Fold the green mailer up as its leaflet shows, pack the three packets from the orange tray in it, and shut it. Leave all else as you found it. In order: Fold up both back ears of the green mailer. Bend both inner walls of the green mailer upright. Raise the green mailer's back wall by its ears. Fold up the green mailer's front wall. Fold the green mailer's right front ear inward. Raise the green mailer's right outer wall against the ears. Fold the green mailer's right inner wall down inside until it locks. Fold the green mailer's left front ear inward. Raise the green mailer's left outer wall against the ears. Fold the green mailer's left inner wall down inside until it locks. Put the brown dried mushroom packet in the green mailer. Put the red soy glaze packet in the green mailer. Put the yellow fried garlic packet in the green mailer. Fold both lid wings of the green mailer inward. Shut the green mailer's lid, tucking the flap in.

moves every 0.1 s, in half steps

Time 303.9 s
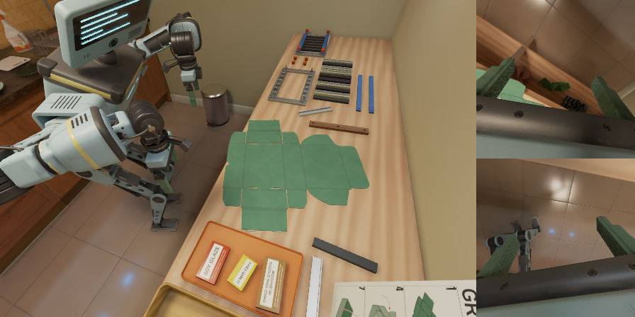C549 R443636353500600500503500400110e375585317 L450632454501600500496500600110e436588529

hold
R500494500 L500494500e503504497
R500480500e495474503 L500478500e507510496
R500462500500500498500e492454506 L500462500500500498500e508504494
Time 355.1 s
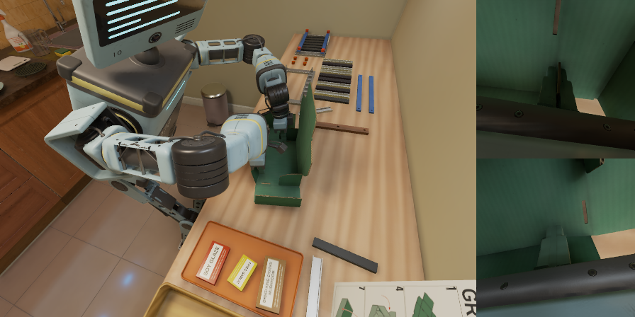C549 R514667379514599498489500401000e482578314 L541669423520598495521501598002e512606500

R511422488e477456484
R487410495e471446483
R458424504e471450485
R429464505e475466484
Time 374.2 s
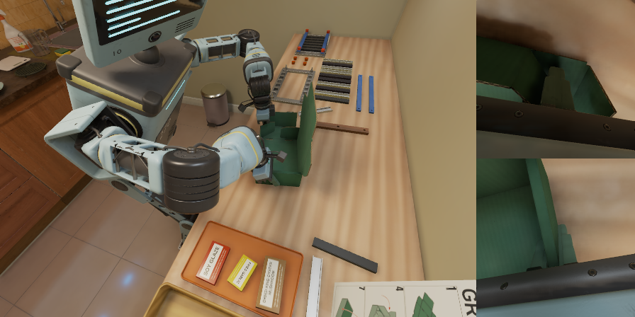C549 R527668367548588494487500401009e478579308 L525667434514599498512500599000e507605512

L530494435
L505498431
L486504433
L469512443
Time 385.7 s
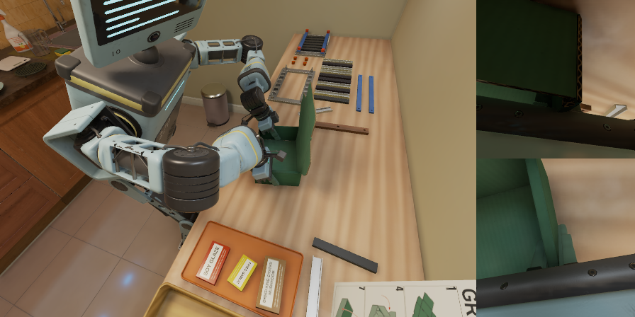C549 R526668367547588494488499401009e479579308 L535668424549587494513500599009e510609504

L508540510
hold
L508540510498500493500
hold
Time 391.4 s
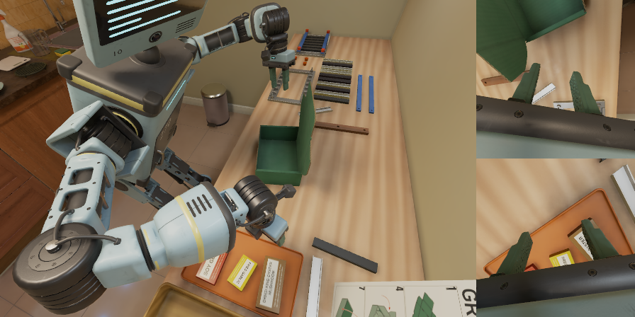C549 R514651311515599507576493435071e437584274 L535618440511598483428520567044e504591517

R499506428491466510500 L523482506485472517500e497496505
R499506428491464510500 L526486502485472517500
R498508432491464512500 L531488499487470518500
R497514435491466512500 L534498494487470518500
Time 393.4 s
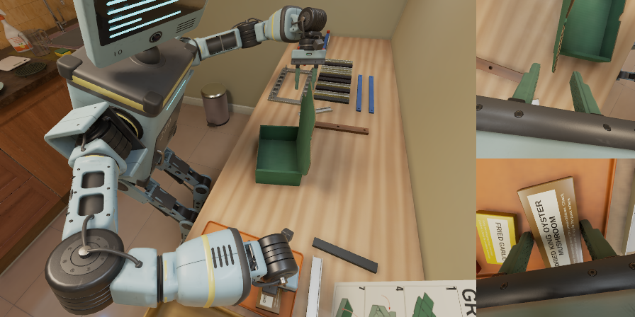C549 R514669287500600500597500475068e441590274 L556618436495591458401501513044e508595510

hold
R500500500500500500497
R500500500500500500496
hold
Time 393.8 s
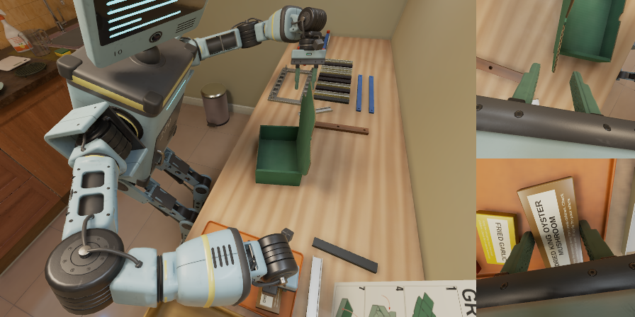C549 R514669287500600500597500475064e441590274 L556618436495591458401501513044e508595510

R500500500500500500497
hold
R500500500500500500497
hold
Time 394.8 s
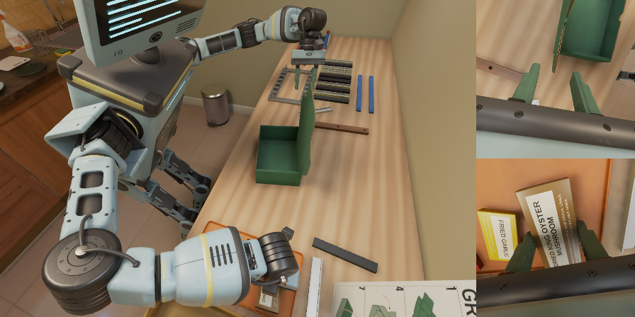C549 R514665287500600500597500475057e440590274 L556618436495591458401500513044e508595510

R500462500
R500486500
hold
hold
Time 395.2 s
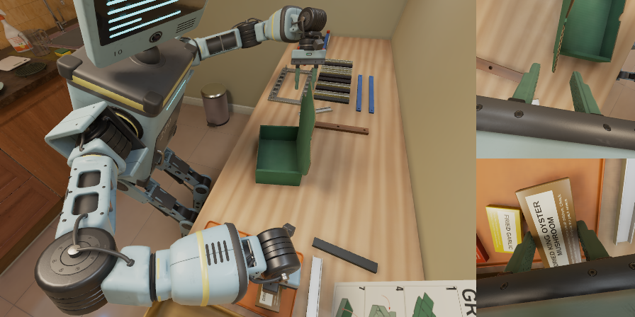C549 R514662287500600500597500475058e439589274 L556618436495591458401501513044e508595510

hold
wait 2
R501462515
R504428534
R509436564500498500500
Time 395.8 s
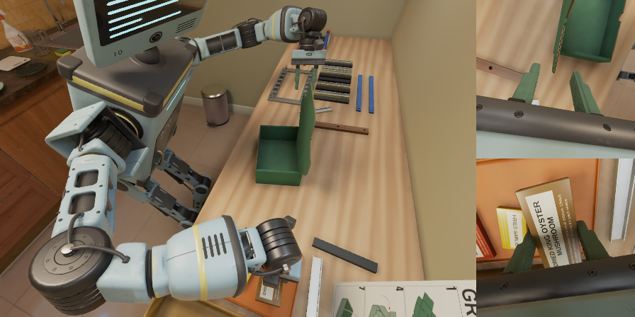C549 R515654290500600500597500475058e439586274 L556618435495591458401501513044e508595510

R510468591500496502500
R513486604500496502500e544480523
R515492607502496500500e545480526
R512492608502496500500e550480531
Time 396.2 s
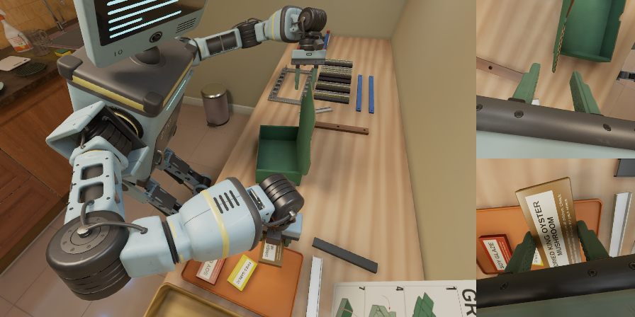C549 R517650311499600500598500478058e447582278 L556618436495591458401500513044e508595510

R512492608
R515492607500496500500
R513494606
R513494606502496500500e556484549
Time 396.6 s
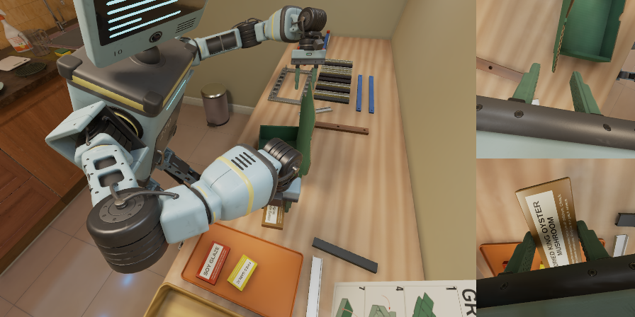C549 R520648331499600499598501480058e459579287 L556618436495591458401500513044e508595510

R513492606e556482555
R515490607500496500500e557484561
R513492606500496500500e554486565
R513492606e550490566
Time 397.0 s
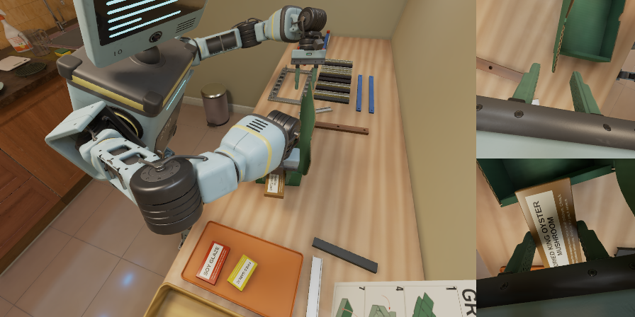C549 R523647357499600500599501483058e472576300 L556618436495591458401501513044e508595510

R513494604500496500500e550492574
R515492607
R515492607500496498500
R512506602
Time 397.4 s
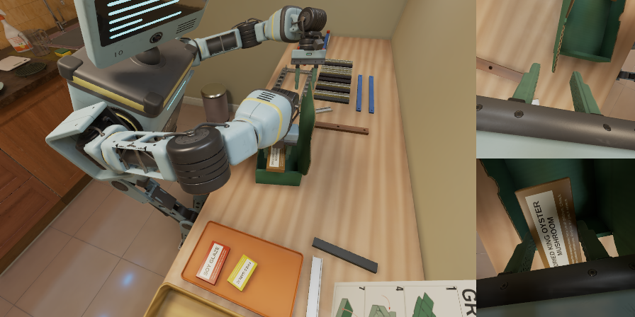C549 R526645380499600499599500486058e482575317 L556618436495591458401500513044e508595510

R511522589502496500500e533512574
R507550555e526522554
R504572524
R501588502
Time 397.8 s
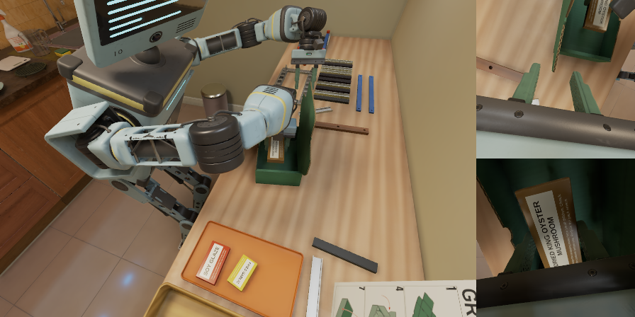C549 R527655393499600500599501487058e488580329 L556618436495591458401501513044e508595510

R500584498
R498564500
R500540500498502500513
R500518498e501502504
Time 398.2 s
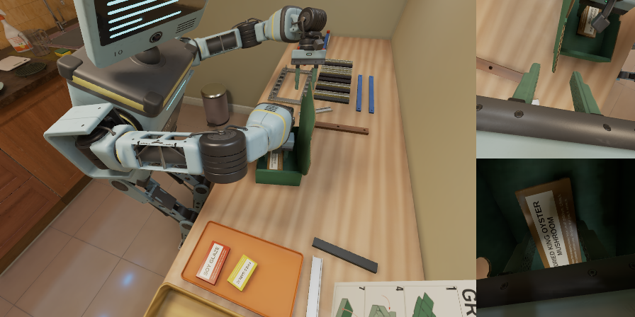C549 R527668393499600500599501487058e490588330 L556618436495591458401500513044e508595510

R500504500500500500500
R500498500
hold
hold
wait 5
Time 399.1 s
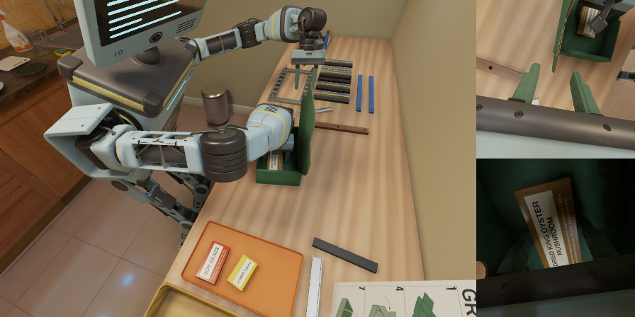C549 R527670393499600500599501487071e490588330 L556618436495591458401501513044e508595510

R500454500
R500410498500500500505
R496392493e483438484
R488406483500500500500e477440476
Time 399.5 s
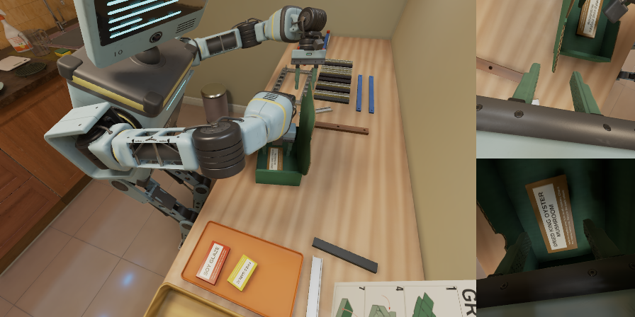C549 R527655392499600500599501487076e488580328 L556618436495591458401500514044e508595510

R474438454500504500500
R455478425500506500500
R448496409500508500500
R447506407500508502500e449494413 L499500498
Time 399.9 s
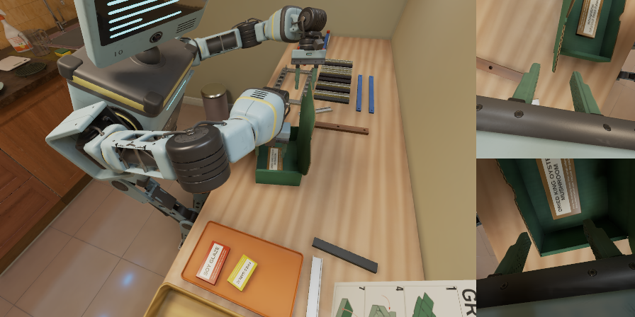C549 R519647378500600500599500483076e480574313 L556618436495591458401501513044e508595510

R448508409500508502500e444494418
R448508411500508500500e438500419
R448510409500506500500e431506419
R446510408500506502500e428510425
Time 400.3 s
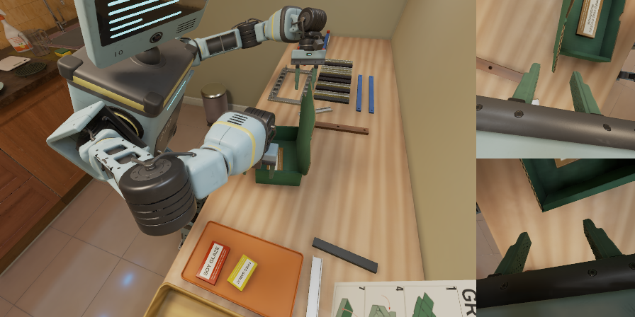C549 R508648359500600501597500478076e466574295 L556618436495591458401501513044e508595510

R448508409500508502500e423514429
R448508409500508500500e414520431
R448510409498508500500e411524437
R448508409498508500500e405526444
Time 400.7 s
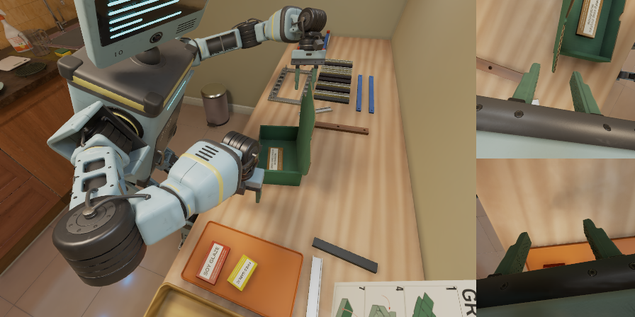C549 R496650339500600500596500472076e448578280 L556618436495591458401501513044e508595510

R448510409500506502500e403532451
R448510409500506502500e396538456
R448508409500508500500e395550466
R446510408498508500500e393558474
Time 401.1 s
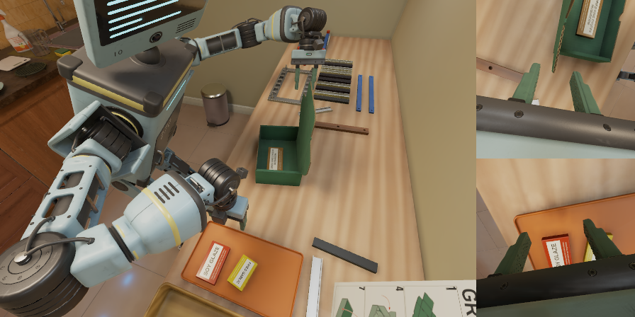C549 R485652319500600501594500467076e425587270 L556618436495591458401501513044e508595510

R448514409498508501500
R451522414500508502500
R465544440
R481560467498502500500
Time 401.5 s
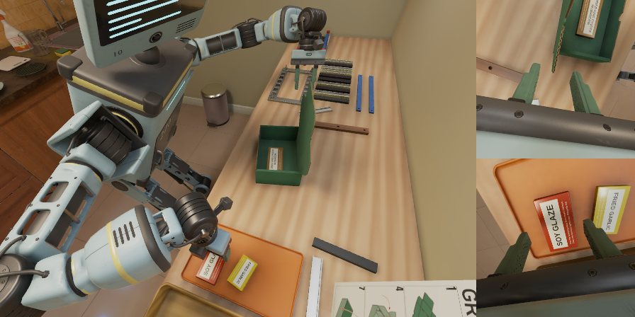C549 R475657302499600501593501462076e405598268 L556618435495591458401501513044e508595510

R495544488
hold
hold
R500500500
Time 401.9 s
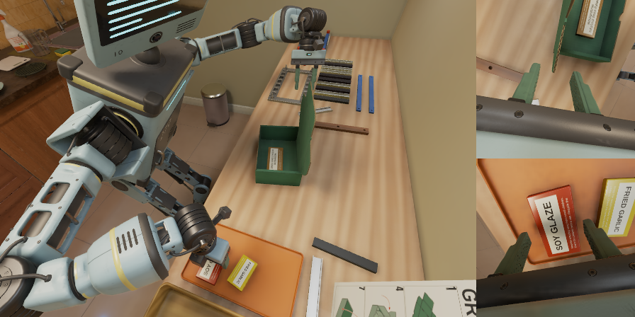C549 R474663300500600500592500462076e404599268 L556618436495591458401501513044e508595510

R500502498500500500497
R500510498500498500500
R500518498500496500496
R500526498
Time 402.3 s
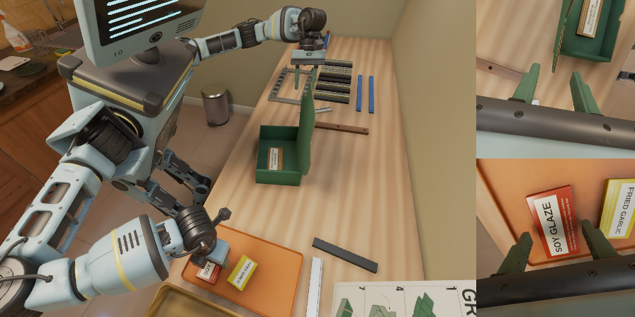C549 R475665300500600500593500463071e404599268 L556618436495591458401501513044e508595510

R500528498500500500497
R500518500
hold
hold
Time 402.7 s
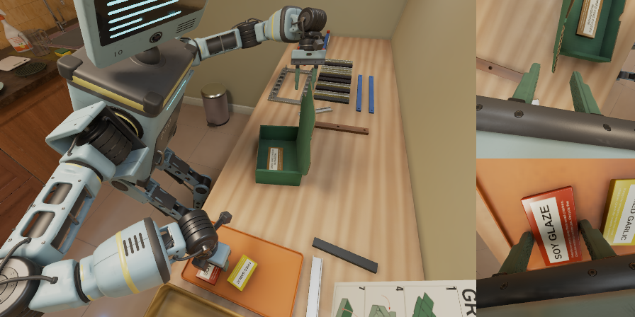C549 R475669300500600500593500463068e405599268 L556618435495591458401501513044e508595510

R500500500500500500497
R500500500500500500496
hold
R500500500500500500497
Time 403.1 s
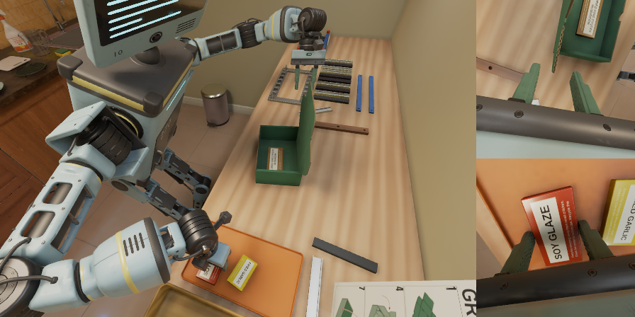C549 R475669300500600500593500463064e405599268 L556618435495591458401501513044e508595510

hold
R500500500500500500497
hold
R500500500500500500497
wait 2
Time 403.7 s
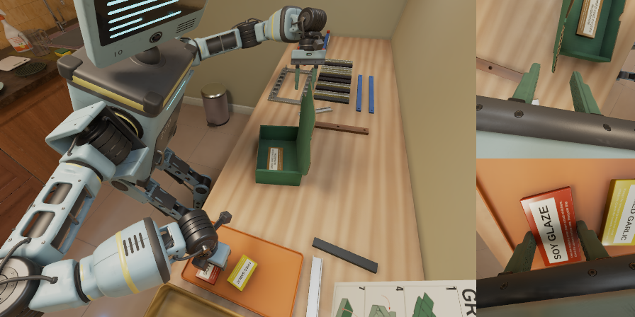C549 R475669300500600500593500463058e405599268 L556618436495591458401501513044e508595510

R500496500500500500496
R500474500500500500509
R500452500
R500462500
